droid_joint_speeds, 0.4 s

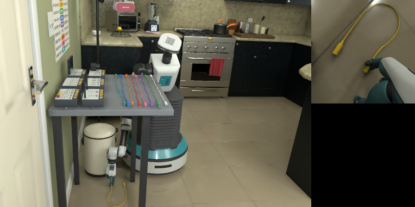R joints 24 15 37 19 -26 -12, 251 -400 48, -50 -6 -87, 87 -10 -49, 77, tips 15 26 124, 25 117 119, 3 119 123, -10 40 66, -22 39 59. Torso joints 15. Base. Camera 2102 -585 1338, -91 24 -34, 24 97 6

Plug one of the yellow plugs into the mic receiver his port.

[-0.15, 0.03, 0.31, -0.06, -0.15, 0.12, 0.23, 0.000, 0.000, 0.000, 0.000, 0.000, 0.000, 0.001, -0.014, 0.005, 0.000, 0.000, 0.000, 0.000, 0.000, 0.000, 0.000, 0.000, 0.000, 0.000]
